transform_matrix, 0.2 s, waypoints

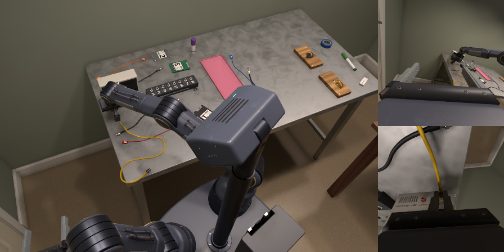R 714 -34 42, 39 -12 -91, 29 96 0, 11. L 293 424 247, 89 -45 -7, -42 -86 30, 110. Base. Camera -185 315 1165, 43 -40 -81, -65 -76 3
right matrix: -0.874 0.289 0.391 0.714 0.263 0.957 -0.120 -0.034 -0.409 -0.002 -0.913 0.042; gripper: 0.011
left matrix: 0.196 -0.415 0.888 0.293 0.235 -0.860 -0.454 0.424 0.952 0.298 -0.071 0.247; gripper: 0.110
base: 0.000 0.000 0.000

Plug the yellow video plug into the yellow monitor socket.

right matrix: -0.873 0.292 0.389 0.711 0.265 0.956 -0.124 -0.033 -0.409 -0.005 -0.913 0.044; gripper: 0.000
left matrix: 0.195 -0.416 0.888 0.292 0.234 -0.860 -0.454 0.424 0.953 0.296 -0.070 0.247
